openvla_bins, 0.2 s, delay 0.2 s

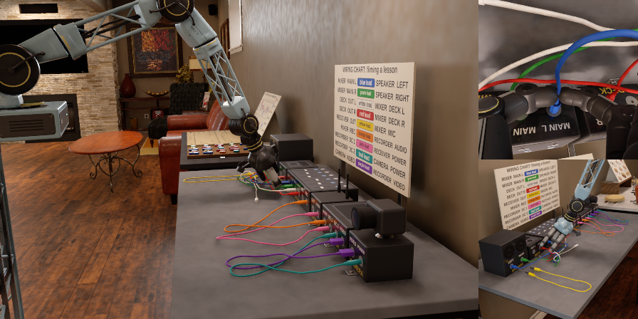R 144 97 1672, 46 79 40, -20 -35 91, 0, tips 0 -12 156, 30 109 169, 0 10 158, -30 109 169. Camera 469, -3 -98 -20

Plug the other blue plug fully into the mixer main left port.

125 122 124 128 128 128 48 128 126 128 128 129 127 128 126 127 128 130 127
